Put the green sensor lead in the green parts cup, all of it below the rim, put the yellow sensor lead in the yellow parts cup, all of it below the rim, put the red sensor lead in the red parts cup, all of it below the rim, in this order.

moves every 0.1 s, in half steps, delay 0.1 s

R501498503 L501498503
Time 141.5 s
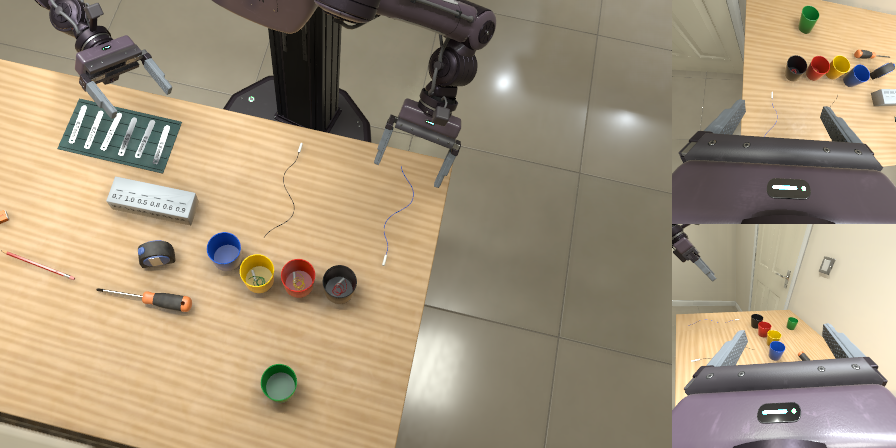C569 R419784419563512423430465437110e361802541 L541803392469574441407488534110e512703419

B501500503
B503501510
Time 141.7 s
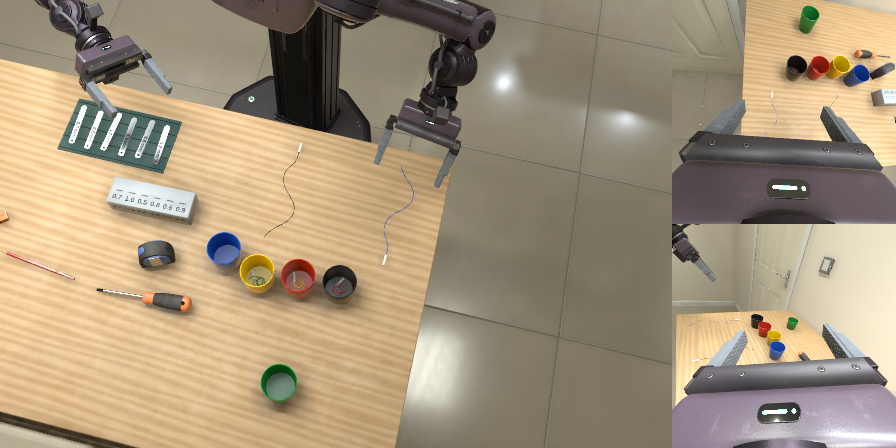C569 R419784419563512424431465437110e361802541 L542803392469574441407488533110e512703419

B505501520
B508501530
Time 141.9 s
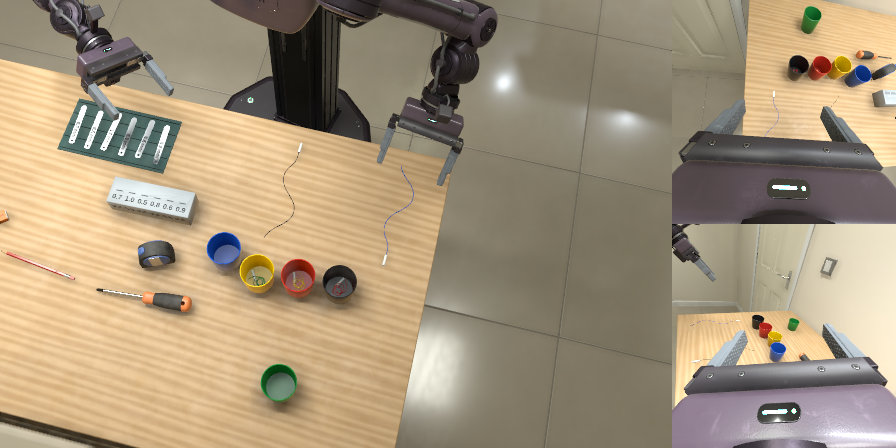C569 R421784416565512425432465435110e360802537 L545803393471574440406488531110e514703419

B510502540
B512503548
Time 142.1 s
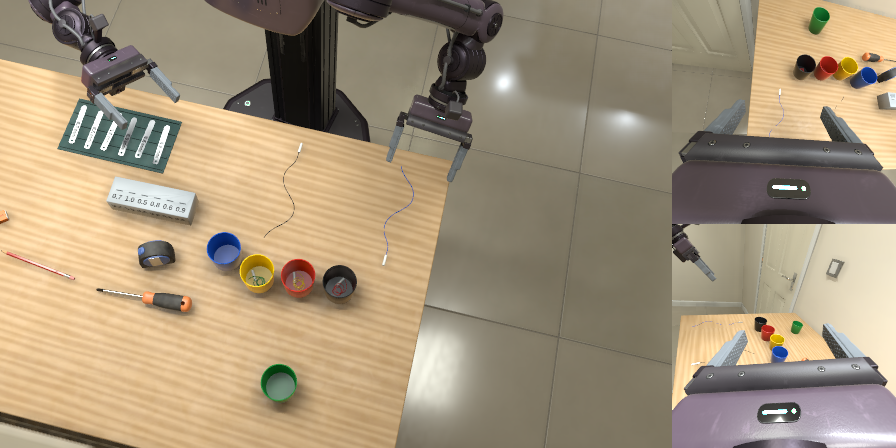C569 R426784411570512429436465431110e358802527 L551803395474574438404488525110e519703419

B514504555
B516504562
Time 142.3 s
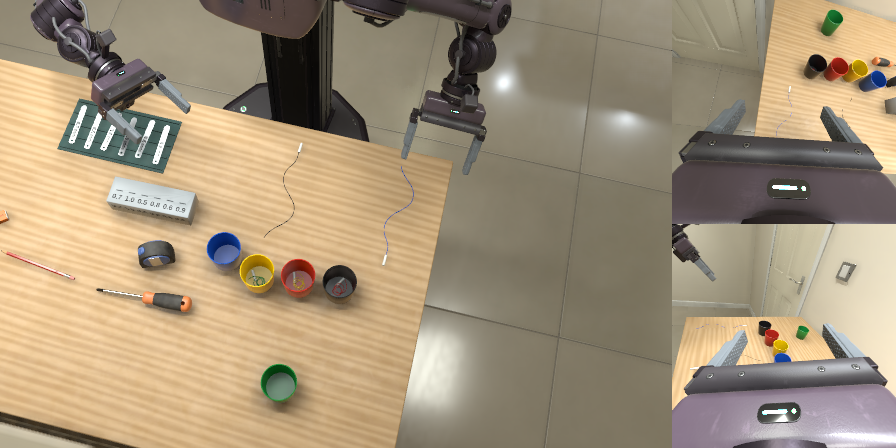C569 R434784404575512436442465426110e356802514 L559803398480574436402488517110e525703420

B518504568
B519505573
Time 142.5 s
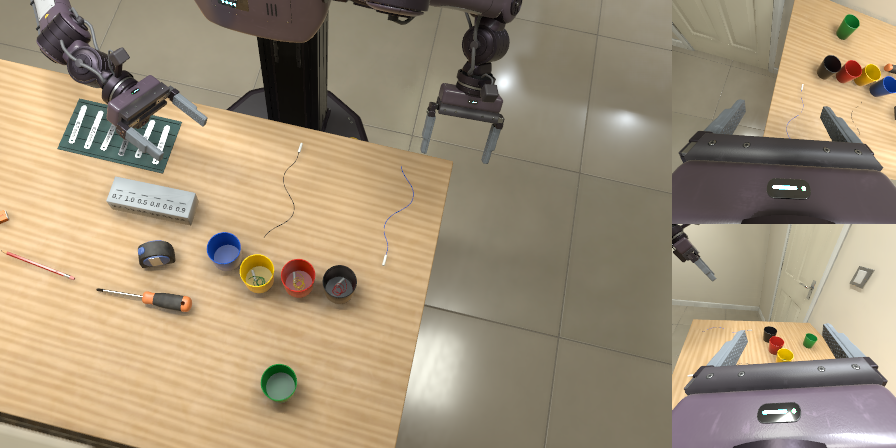C569 R445784396582512444450465420110e355802498 L570803404486574435401488507110e534703422

B520505576
B520505578
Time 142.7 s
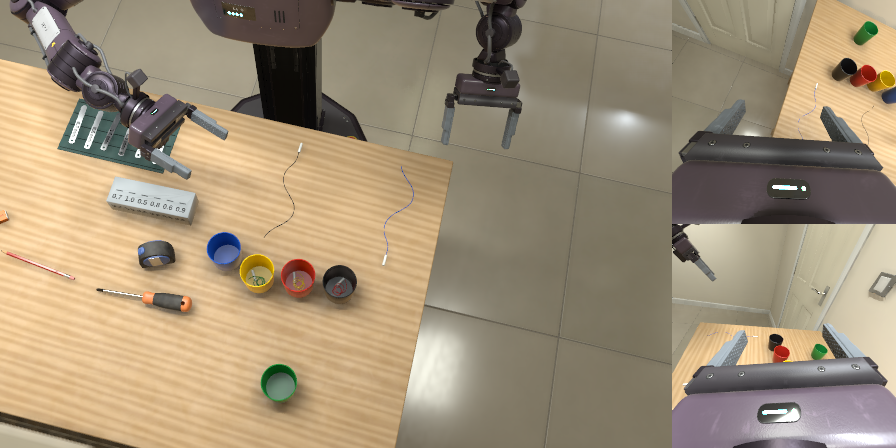C569 R457784388588512454460465415110e357802479 L580803411494574433401488495110e543703425

L501500503 B520506579
B520506579
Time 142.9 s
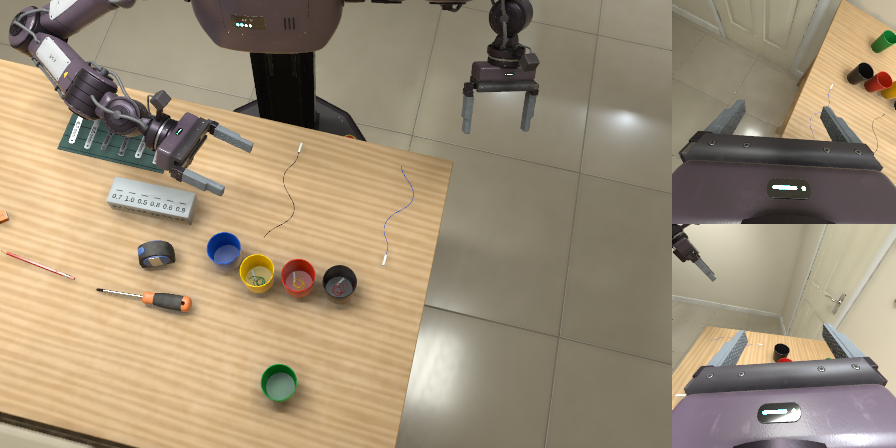C569 R471784382593512465471465411110e360802460 L591803419502574433402488483110e552703429

B520505576
B519505573
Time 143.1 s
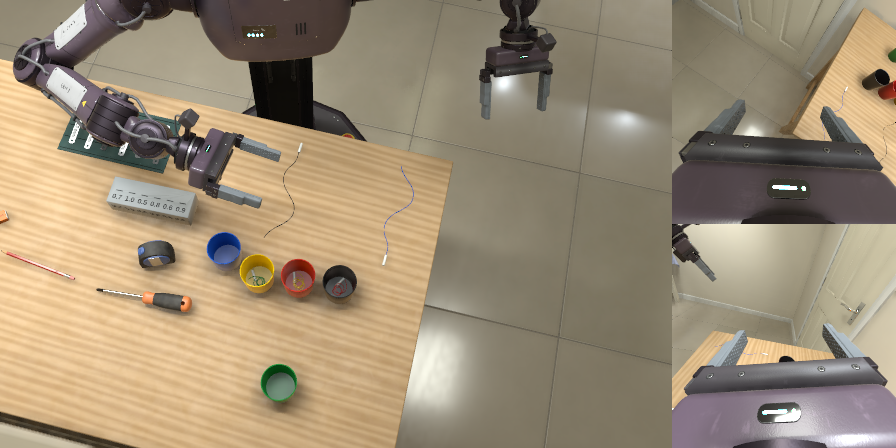C569 R486784378596512476482465408110e366802442 L600803429510574434405488471110e560703434

B517505569
B516504564
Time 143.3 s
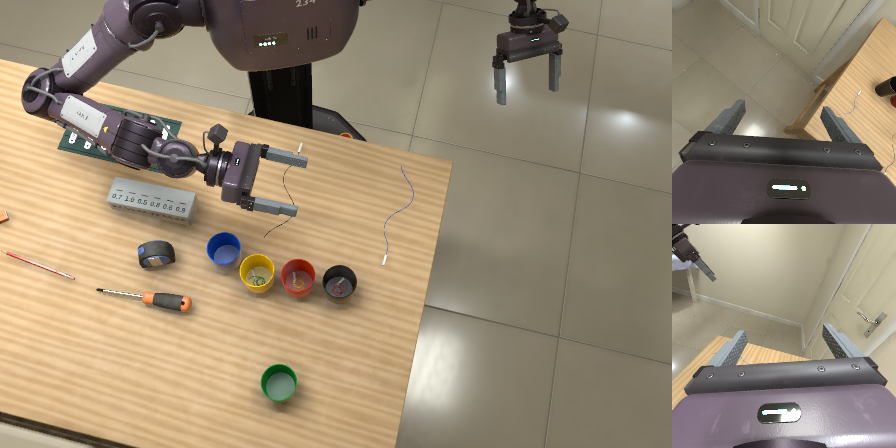C569 R499784376598512487492466406110e373802426 L607803439517574436409488461110e567703439

B515503557
B513503549
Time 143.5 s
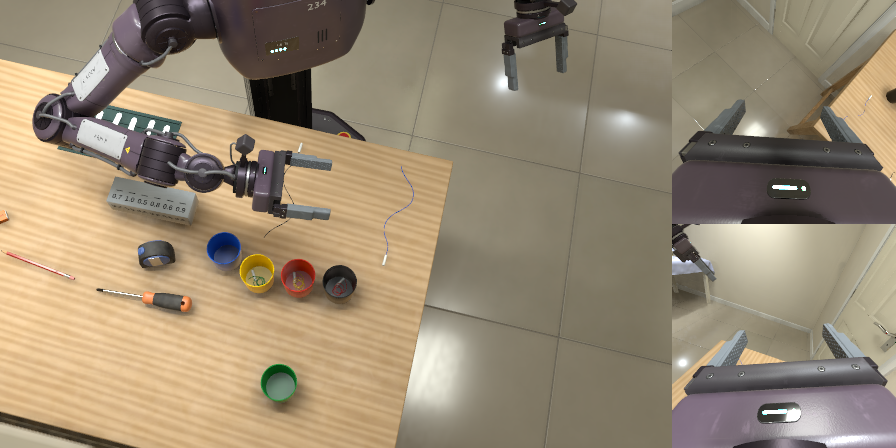C569 R510784375599512496500465406110e380802414 L612803448523574437413487453110e572703444

B510502541
B508502532
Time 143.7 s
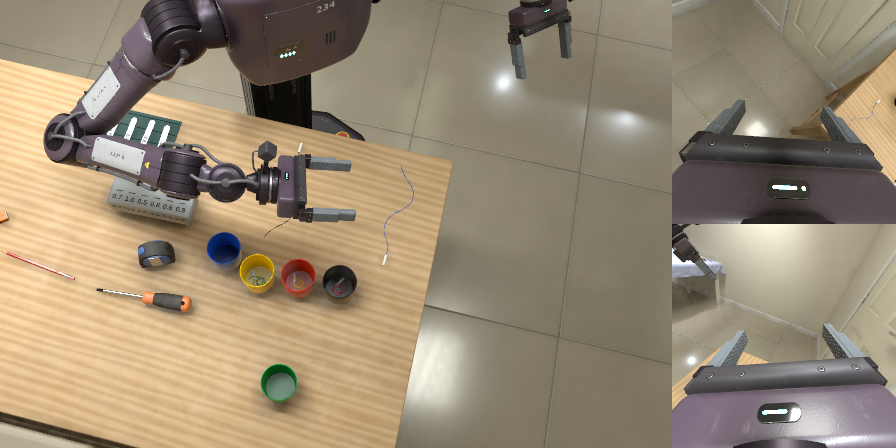C569 R520784375599512504508465406110e386802405 L616803455528574439417487446110e575703448

B506501522
B503501511
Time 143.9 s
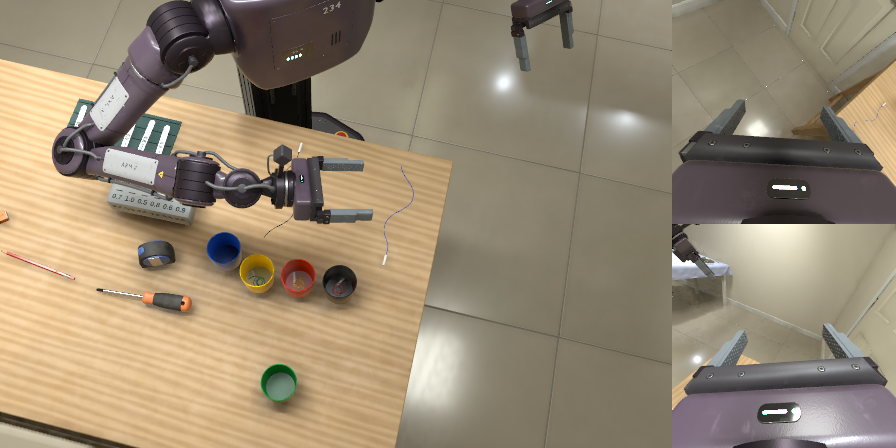C569 R524784375599512506510465407110e390802401 L617803459530574440418487444110e577703451

hold
hold
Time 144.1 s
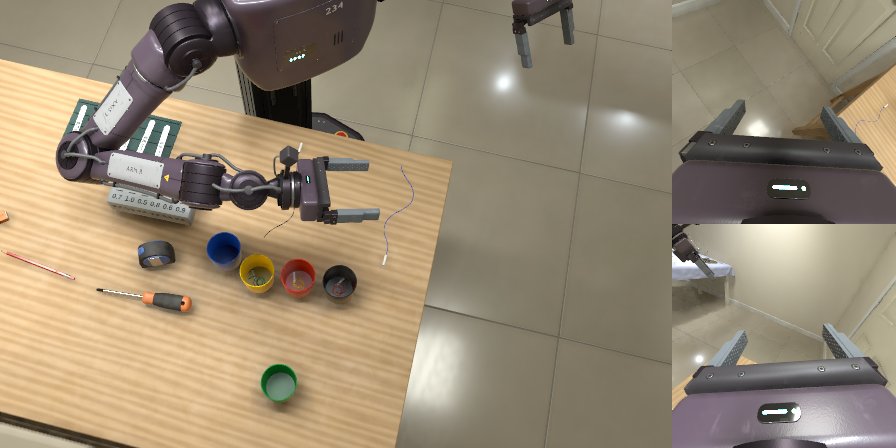C569 R524784375599512507510465407110e390802400 L617803459530574440418488444110e578703451

R488506497506506505495 B500500500
R477514492512514512486
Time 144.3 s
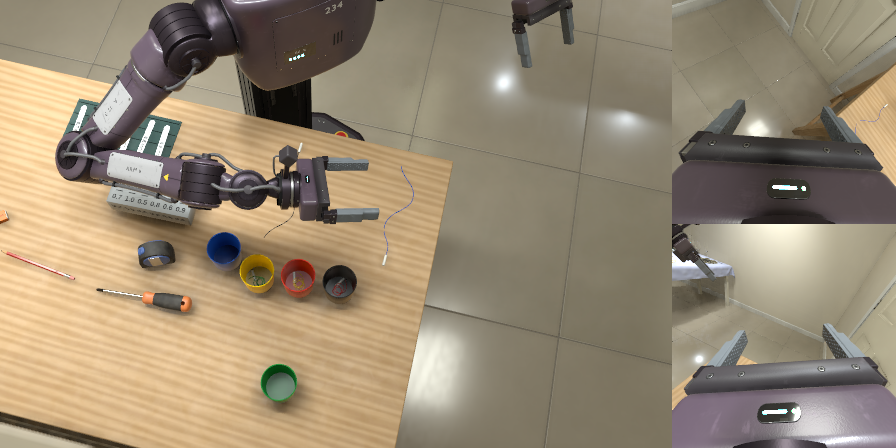C569 R522785375599515504508469405110e390801400 L617803459530574440418488444110e577703451

R470520488515520516500
R465522486516522518485
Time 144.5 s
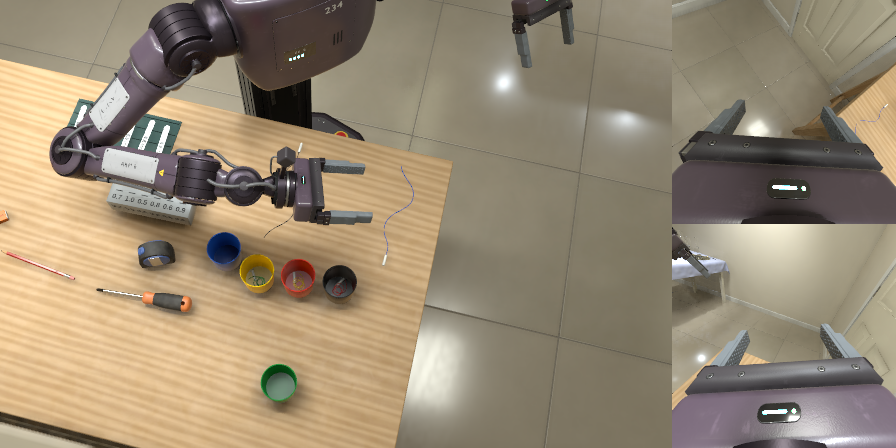C569 R520787373598520499504473404096e387799402 L617803459530574440418488444110e577703451

R463524485518524519500
R463524485519524520492
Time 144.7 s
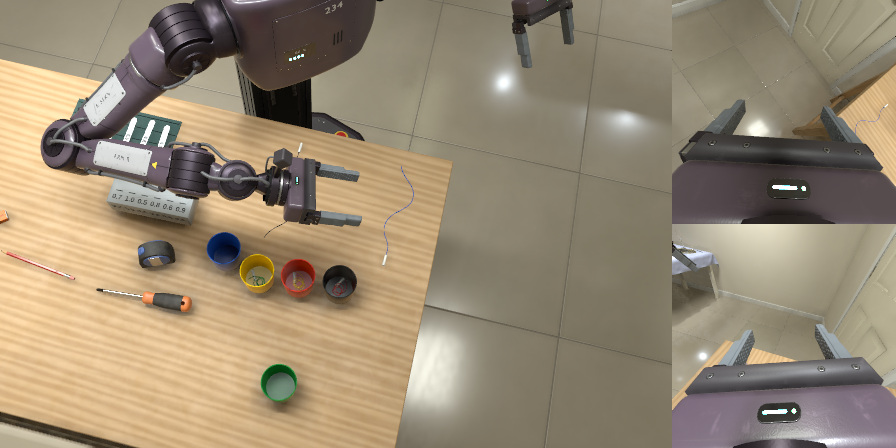C569 R516789372596527491497480402088e383796404 L617803459530574440418488444110e577703451

R462524487519524520500
R460524486518524519492e497500505
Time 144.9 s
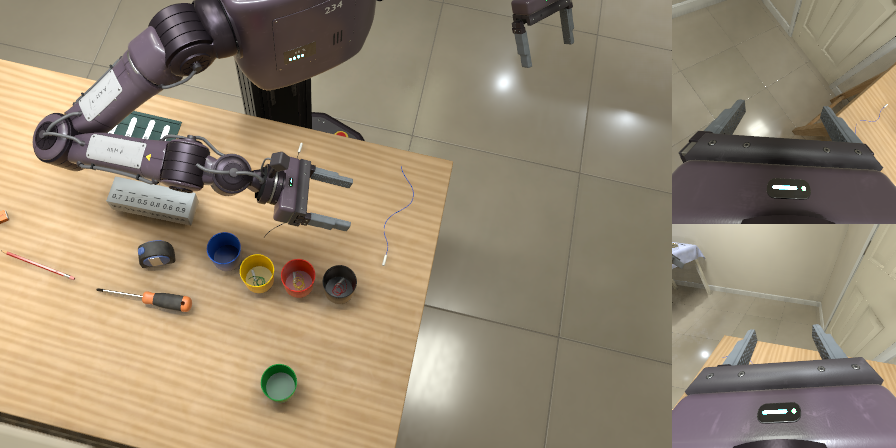C569 R512792370592535485489487401080e381793404 L617803459530574440418488444110e577703451

R462524487518522519500e541566506
R464524488518522519492e582606498
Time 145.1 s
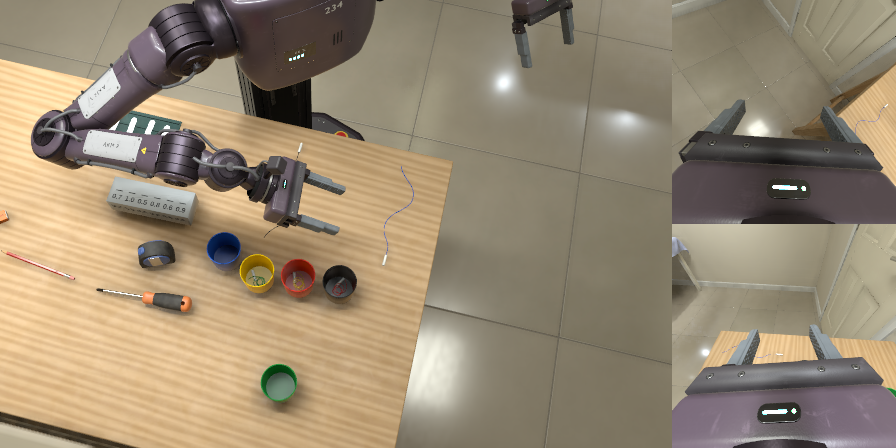C569 R507795368588543480481493402072e385799406 L617803459530574440418488444110e577703451

R464524488518522519500e589588484
R463526490519522520491e562542471
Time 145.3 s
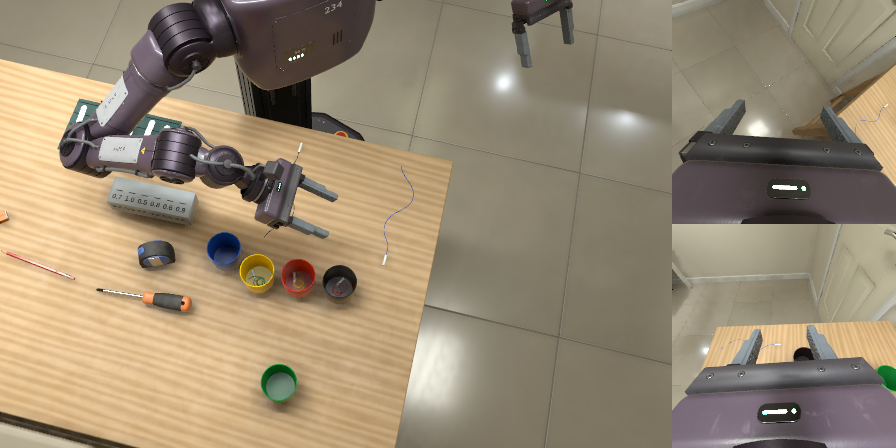C569 R503798366583550476473498404064e394810405 L617803459530574440418488444110e577703451

R463526490519524522500e515490463
R463526490519524522492e476450461
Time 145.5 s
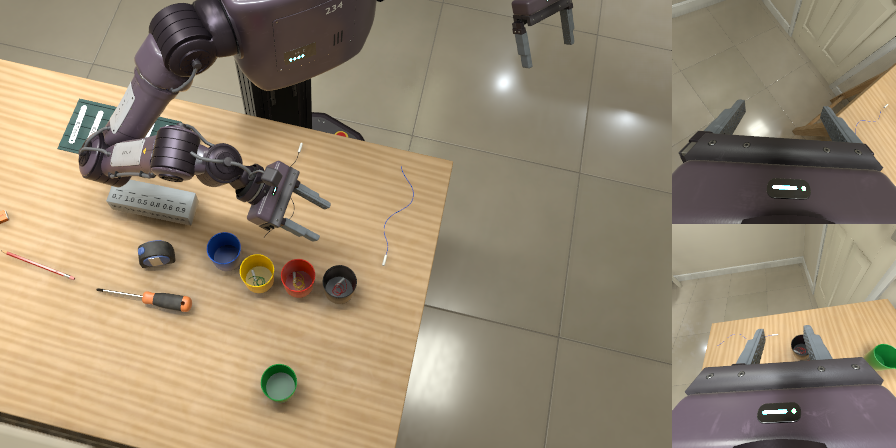C569 R499802365574561472462503407049e397810402 L617803459530574440418488444110e577703451

R460526491519522520500e459430464
R460528491519522520492e459424466
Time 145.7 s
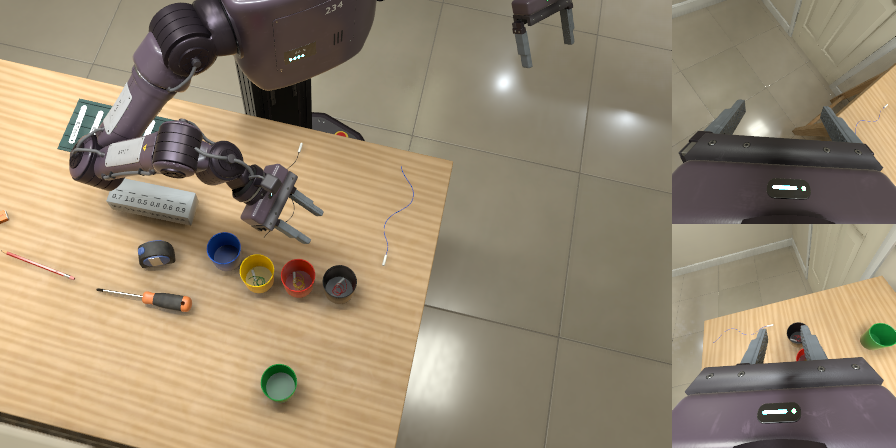C569 R495804364569566471456506410047e392802398 L617803459530574440418488444110e578703451

R462528491519524520500e465422466
R462528491519524520492e473420468
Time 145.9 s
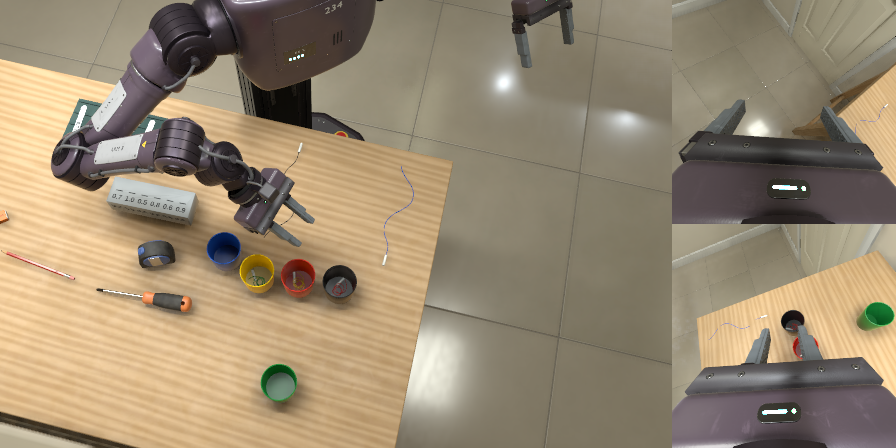C569 R490808362559575470446510417033e388793394 L617803459530574440418488444110e577703451

R462530491518522519500e481424474
R464530492518522519492e488426473
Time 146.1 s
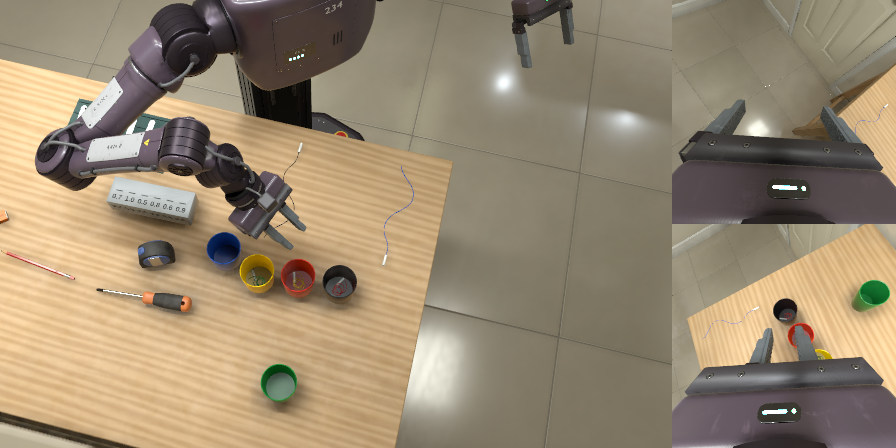C569 R487811361553580471440510421031e386785392 L617803459530574440418488444110e577703451

R465528495518522519500e495430472
R465526495518522519500e502434472
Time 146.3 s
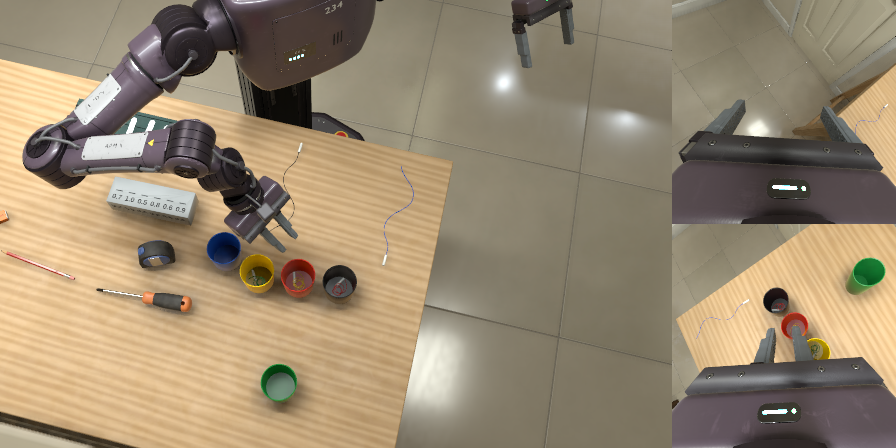C569 R484814360544585472432511427023e385777389 L617803459530574440418488444110e577703451

R469526497517520516500e506446478
R471526496515518516500e509454480
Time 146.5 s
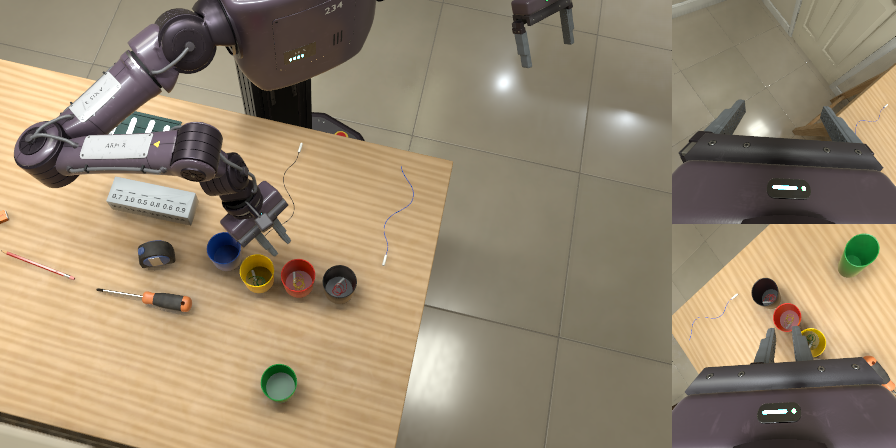C569 R480817359536590474426511434023e385770386 L617803459530574440418488444110e577702451

R474526499515518516500e513458477
R474526499515520516500e518458475
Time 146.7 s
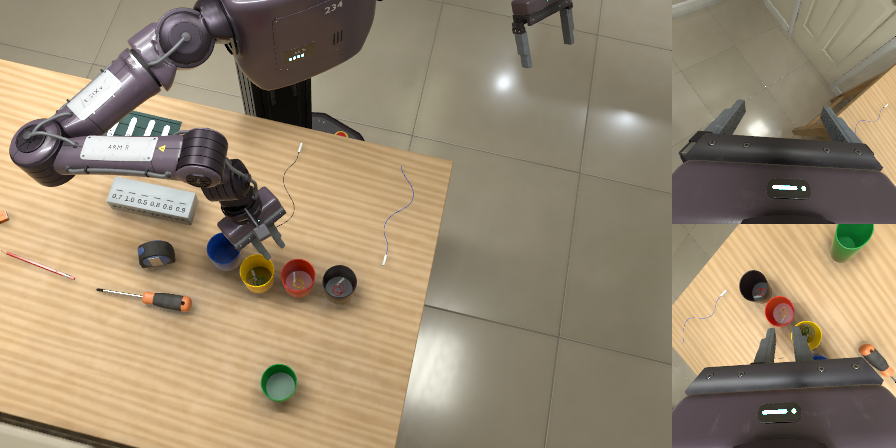C569 R477820359529593477421510440023e386766384 L617803459530574440418488444110e578703451

R475528497517520516500e521462474
R476532500517520516500e526462472 Le501498498
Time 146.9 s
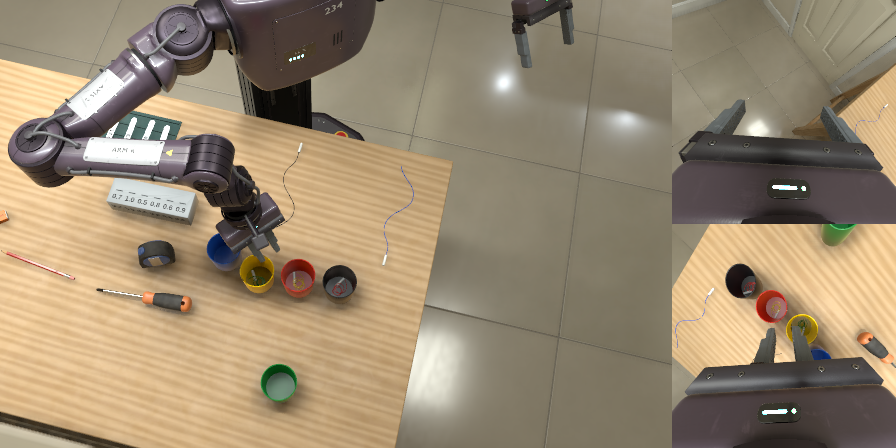C569 R475823358522596481416509447023e388761382 L617803459530574440418488444110e578702451

R475536502518520519500e531462470 Le497502497
R478538501519522520500e537466468
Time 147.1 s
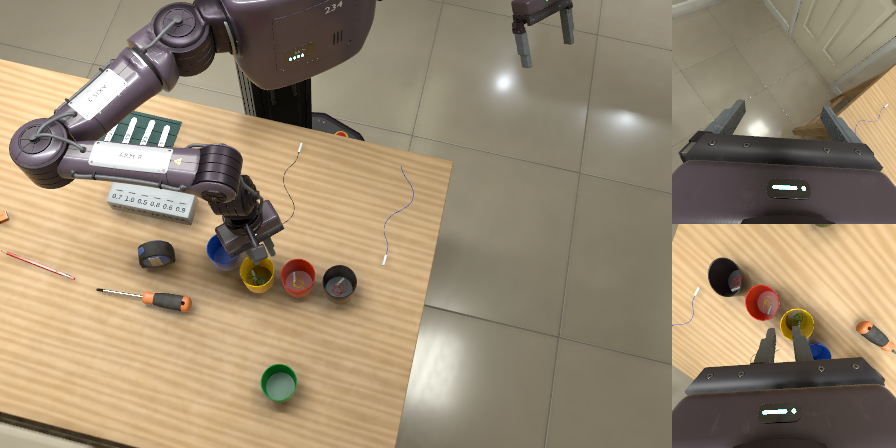C569 R472827358513598487411506454023e391757379 L617803459530574440418488444110e578703451

R479538502519524520500e544472467
R485534504516520518500e540478470
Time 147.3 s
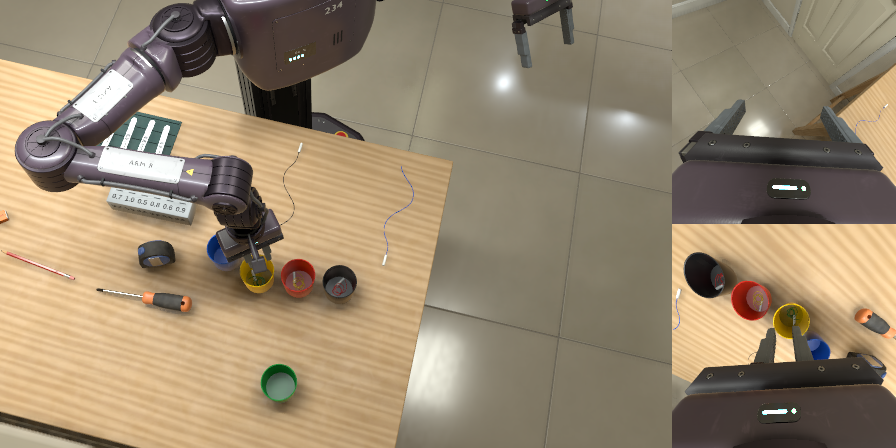C569 R470832358505600493407502463023e396754376 L617803459530574440418488444110e577703451

R491526505511516514500e538482476
R496514505507510508500
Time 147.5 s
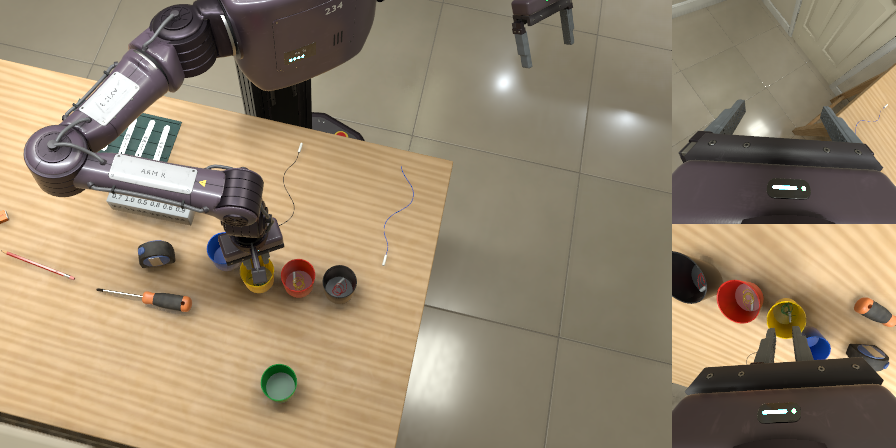C569 R469835358499600498405498469023e400752373 L617803459530574440418488444110e577703451

hold
hold
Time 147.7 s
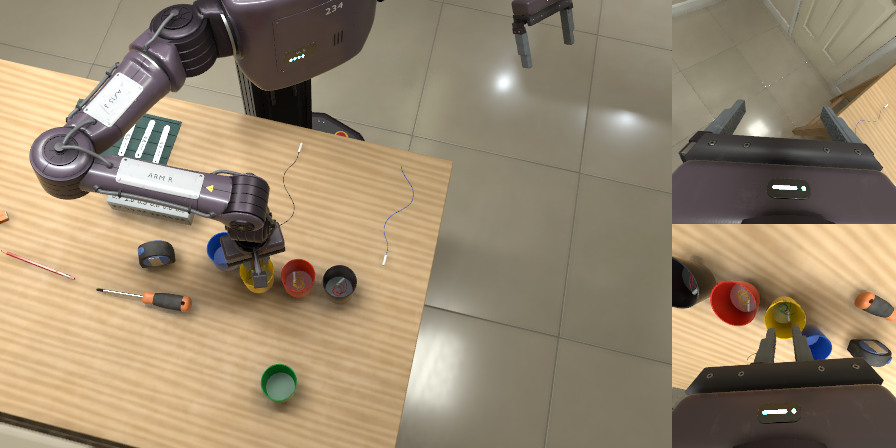C569 R469836358498600499405497470023e400752373 L617803459530574440418488444110e577703451

R499500502
hold
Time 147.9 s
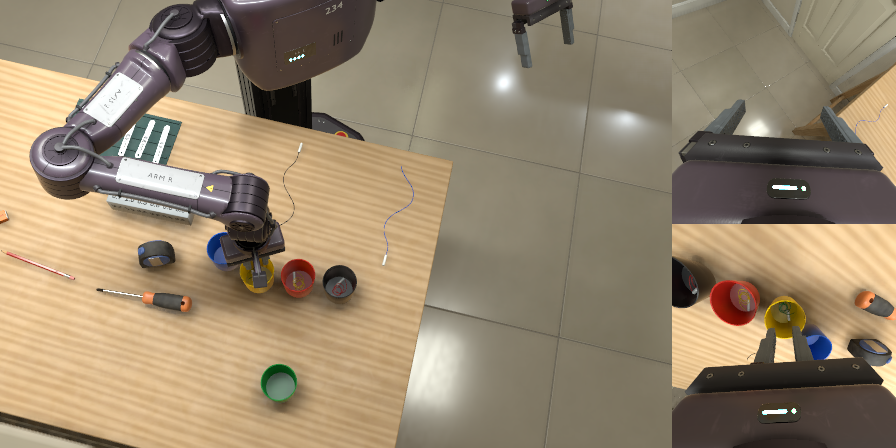C569 R469836358498600499405498470023e400752373 L617803459530574440418488444110e577703451

R498506499500498500500
R496526494501492498500e503496499
